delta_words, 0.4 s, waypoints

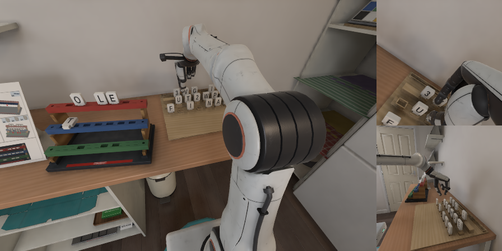R -34 356 703, -3 99 10, -22 -11 97, 6, tips 21 47 177, 22 86 179, 9 62 105, -14 57 94, -30 55 85. Base. Camera 498, 0 66 75, 100 0 0

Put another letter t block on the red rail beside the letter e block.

R right 35 down 34 away 30 tipaway 1 ccw 1t500500500i500499500m500500500r500500500l500500500 B500500499
